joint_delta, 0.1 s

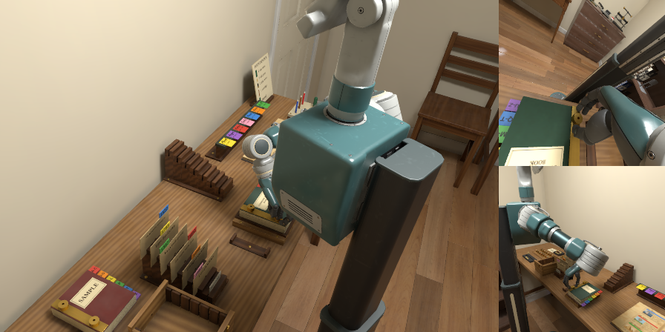R joints 57 49 -95 120 92 -87 -109, 249 -129 80, 0 0 -100, -100 1 0, 28, tips 15 25 124, 24 68 125, 6 68 125, -10 40 66, -22 39 59. Torso joints 793. Base. Camera -295 642 955, 53 -60 -60, -70 -71 9

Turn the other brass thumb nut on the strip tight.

R550408416511437393344501t499500500i501500500m500500500r500500499l500500499 T501 B500500500
